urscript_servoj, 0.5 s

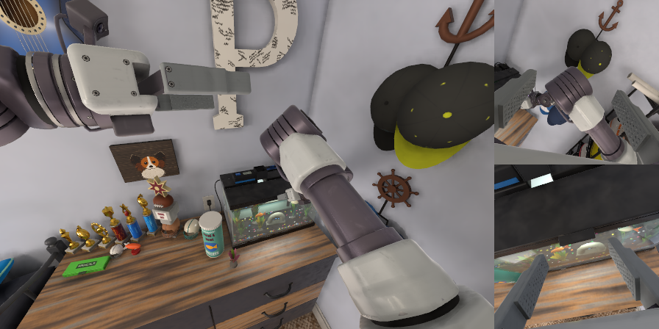R joints 113 -4 128 105 56 -31 -9, 629 -381 348, 71 0 -71, 0 -100 0, 80. L joints 98 28 -31 126 -62 -3 -34, 398 -69 800, 26 -96 -7, -92 -27 30, 104. Torso joints 891. Camera 143 -28 829, 83 -27 -49, -31 -95 0
servoj([1.9792, -0.0722, 2.2314, 1.8321, 0.9819, -0.5361, -0.1518]) # right
rq_move(59) # right
servoj([1.7150, 0.4894, -0.5420, 2.1939, -1.0841, -0.0475, -0.6008]) # left
rq_move(0) # left
set_torso([0.891])

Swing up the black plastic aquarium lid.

servoj([1.9201, -0.0949, 2.1943, 1.7684, 0.9862, -0.5522, -0.0727]) # right
rq_move(78) # right
servoj([1.7162, 0.4891, -0.5422, 2.1892, -1.0843, -0.0456, -0.6035]) # left
set_torso([0.890])
